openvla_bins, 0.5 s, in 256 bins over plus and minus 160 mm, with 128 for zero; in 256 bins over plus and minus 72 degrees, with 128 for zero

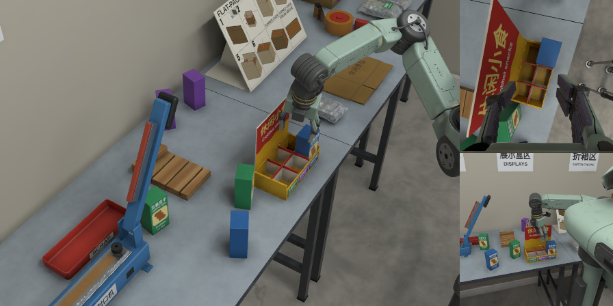R 185 -66 1718, -3 53 85, 95 29 -15, 73. Base. Camera 2098, 1 -74 -68

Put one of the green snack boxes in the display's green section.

84 162 88 141 101 113 166 128 128 128
